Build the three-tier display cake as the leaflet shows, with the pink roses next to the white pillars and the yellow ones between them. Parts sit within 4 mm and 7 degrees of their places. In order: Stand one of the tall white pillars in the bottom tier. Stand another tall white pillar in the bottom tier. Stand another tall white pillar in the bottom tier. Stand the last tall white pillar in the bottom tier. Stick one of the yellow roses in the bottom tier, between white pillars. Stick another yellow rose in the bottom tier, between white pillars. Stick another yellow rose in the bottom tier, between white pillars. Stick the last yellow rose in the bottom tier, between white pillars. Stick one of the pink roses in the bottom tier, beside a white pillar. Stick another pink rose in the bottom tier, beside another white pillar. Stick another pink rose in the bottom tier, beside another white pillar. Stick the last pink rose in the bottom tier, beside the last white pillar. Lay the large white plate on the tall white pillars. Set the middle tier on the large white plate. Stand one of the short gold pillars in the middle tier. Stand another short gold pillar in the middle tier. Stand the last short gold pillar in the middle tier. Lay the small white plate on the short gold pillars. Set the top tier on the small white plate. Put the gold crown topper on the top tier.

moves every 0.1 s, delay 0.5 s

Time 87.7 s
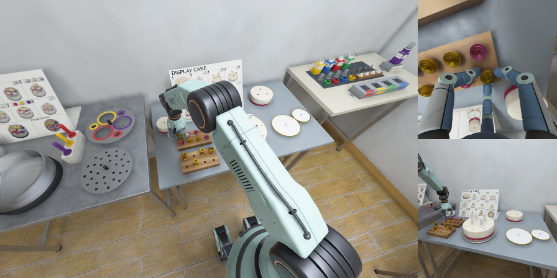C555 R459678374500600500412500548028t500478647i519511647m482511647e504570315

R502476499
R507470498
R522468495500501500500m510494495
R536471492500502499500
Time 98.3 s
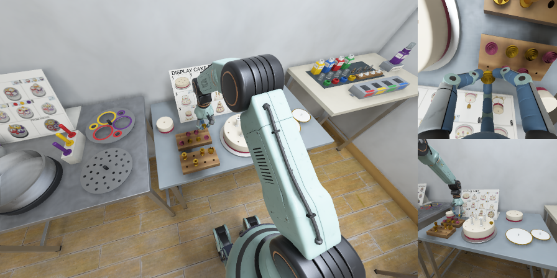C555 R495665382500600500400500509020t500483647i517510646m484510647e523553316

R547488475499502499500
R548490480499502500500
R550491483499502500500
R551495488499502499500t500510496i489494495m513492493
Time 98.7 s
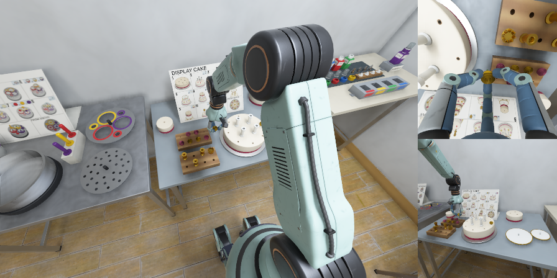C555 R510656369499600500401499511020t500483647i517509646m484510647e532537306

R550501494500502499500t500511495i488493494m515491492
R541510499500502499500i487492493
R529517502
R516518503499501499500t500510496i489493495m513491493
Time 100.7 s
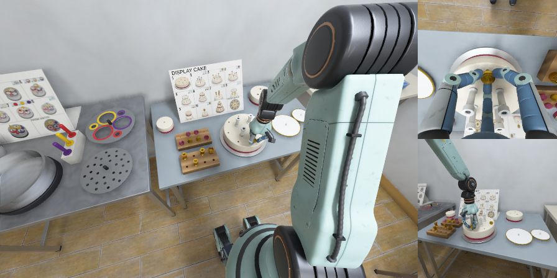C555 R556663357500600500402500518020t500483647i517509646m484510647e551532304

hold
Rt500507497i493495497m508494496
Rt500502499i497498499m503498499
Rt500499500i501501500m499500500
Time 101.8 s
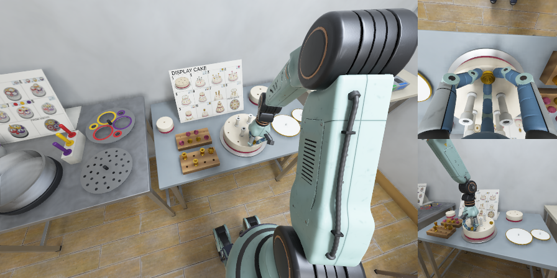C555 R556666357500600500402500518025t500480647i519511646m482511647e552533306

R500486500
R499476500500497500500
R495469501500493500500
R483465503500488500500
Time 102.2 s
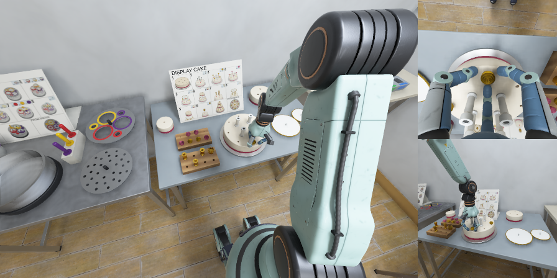C555 R556666357500600500402500518040t500472647i524514646m476514646e552534306

R469467506500484500500
R457478508499482500500
R450492509499483500500
R447502510500482500500
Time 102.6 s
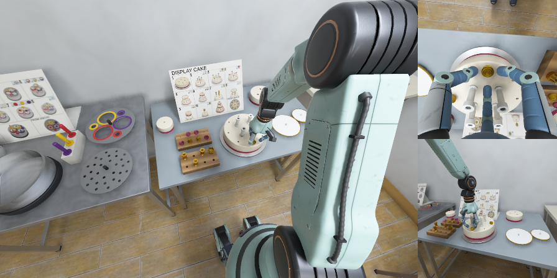C555 R556659357500600500401500515040t500472647i524514646m476514646e551530302

R448509510500482500500
R449513509500482501500
R450516509500482501500
R450519509500482501500
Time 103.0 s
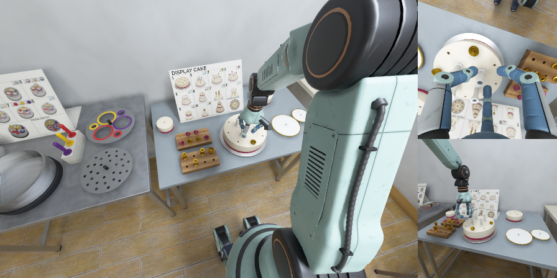C555 R541647360500600500400500492040t500472647i524514646m476514646e547525296

R452521508500483501500
R453524508501483501500
R454525508501483501500
R462523507500485500500
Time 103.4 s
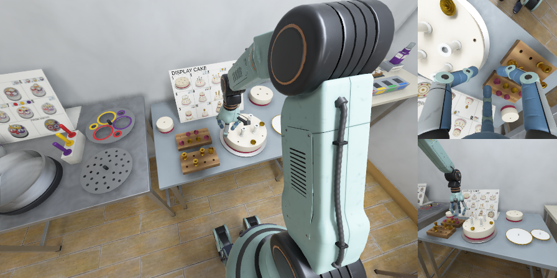C555 R518651363500600500406500465040t500472647i524514646m476514646e537530300

R470522505500487500500
R480518504501491501500
R488514502501494501500
R496508501
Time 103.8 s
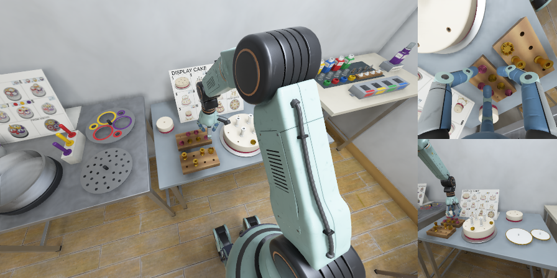C555 R498661366500600500418500442040t500472647i524514646m476514646e527540307

R499502500
hold
hold
R500504500500499500500
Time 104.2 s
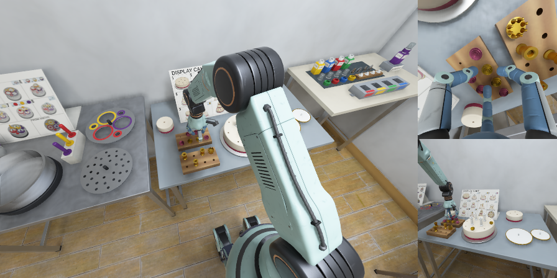C555 R486669368500600500430500429040t500472647i524514646m476514646e518549311

R501509501
R501513501
R500514500
R500512499
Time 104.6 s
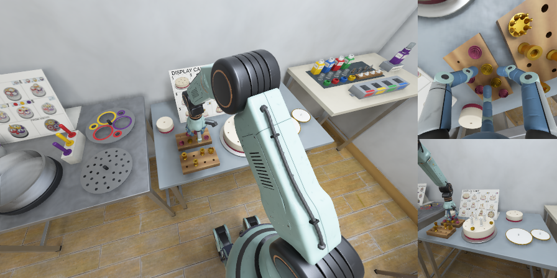C555 R485671368500600500431500428040t500472647i524514646m476514646e517550312

R500509499t500506500i496498500m504498500
R500506500
Rt500506499i496498500m504498500
R500501500t500506500i496498500m504498500
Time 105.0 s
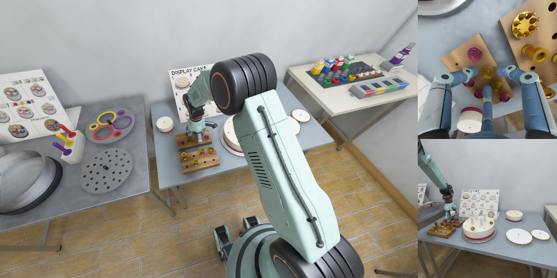C555 R485674368500600500431500427040t500472647i524514646m476514646e517553313

Rt500505500i496498500m504498500
Rt500505500i496498500m504498500
R500500500t500499500i496497500m504498500
R500499500i496497500m499500500
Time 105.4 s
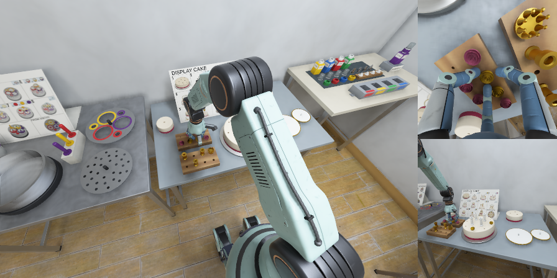C555 R485678368500600500431500427033t500476647i522513646m478513646e516555314

R500494500t500506498i496498498m504497498
R500487500t500511495i492496495m509494495
R501477501t500510496i491495495m511494495
R503470502t500508497
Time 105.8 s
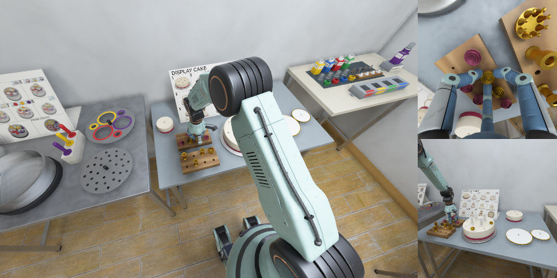C555 R485678368500600500431500427024t500482647i517510647m482511647e516555314

R512465507
R522464513
R530468518
R536474522
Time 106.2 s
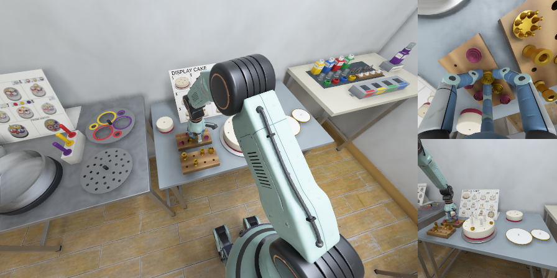C555 R485674368500600500431500427021t500483646i516509646m482510646e517553313

R539481524i490495496m511493495
R542485525t500508496i490495495
R543489525t500509496m512493494
R543492525
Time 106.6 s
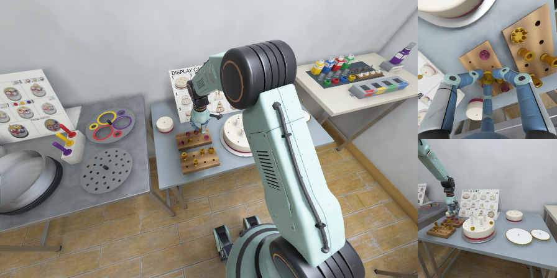C555 R492659373500600500431500427021t500483647i516509646m483511646e522546310

R542496526500500500500i489495495
R543499526
R543503525t500509496m513493494
R542508525
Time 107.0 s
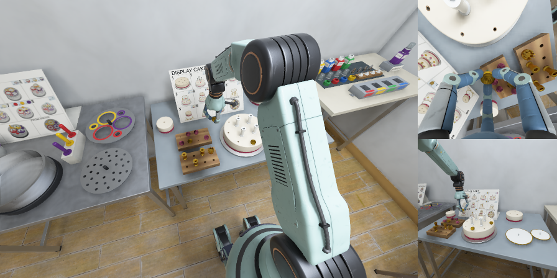C555 R509651383500600500431500427021t500483646i516509646m483511646e530543312

R533513520t500510496i488494494m514492493
R526517515i487494494
R515516509t500510495
R507514505
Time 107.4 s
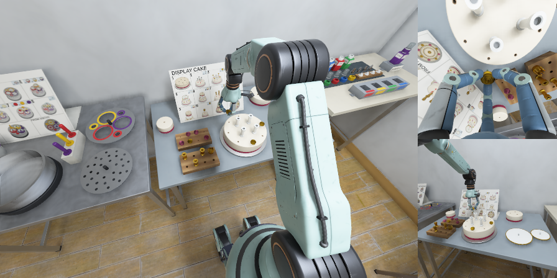C555 R528650395500600500431500427021t500483646i516509646m483511646e539548317

R502508502
R500503500
hold
hold
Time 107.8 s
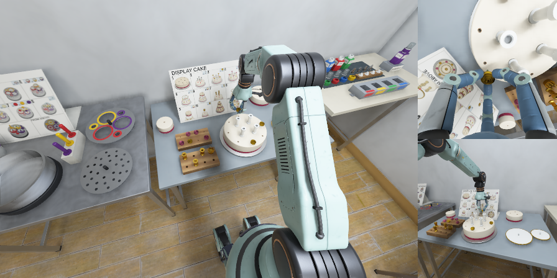C555 R541656403500600499431500427020t500484646i516509646m483511646e545556323

R501504500499500503500
R501507500499501505500
R501509500499501504500
R501508500
R500509500
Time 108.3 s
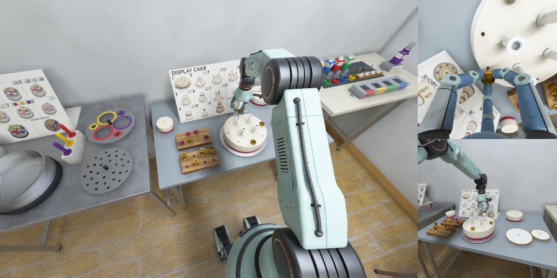C555 R542658403500600500431500427020t500484646i516510646m483511646e546559325

R500509500
R500509500m515492493
R500507500
R500505500
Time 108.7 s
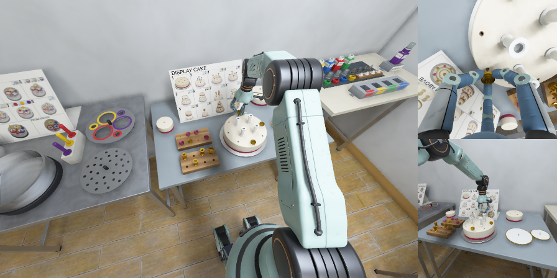C555 R542661403495600499431496428020t500484646i516510646m483511646e547561326

R500503500
R500502500
Ri486495493m515492492
hold
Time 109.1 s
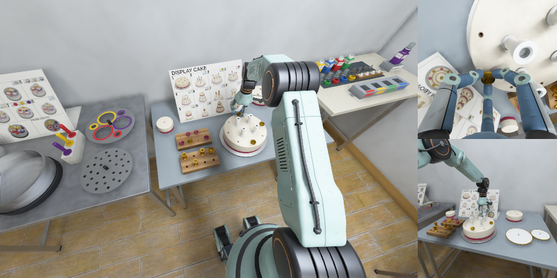C555 R542665403495600498431495428020t500484646i516510646m483511646e548563327

hold
Rt500505498i493497497m507496497
Rt500499500i500499500m500500501
Rt500498500i502501500m498501500
Rt500496500i503502500m497502500
